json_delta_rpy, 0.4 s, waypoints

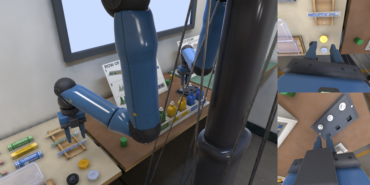R 409 -500 78, -1 0 -100, -54 -84 0, 19. L 334 308 149, 0 0 -100, -22 -97 0, 45. Base. Camera -326 531 710, 66 -57 -49, -66 -75 -2

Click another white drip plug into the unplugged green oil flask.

{"right": {"position": {"x": 25.2, "y": -6.0, "z": -19.9}, "rotation": {"roll": 0.0, "pitch": -0.5, "yaw": -0.6}}, "left": {"position": {"x": 0.1, "y": 0.0, "z": -0.2}}, "base": {"forward": -0.2, "left": 0.1, "turn_left": 0.0}}
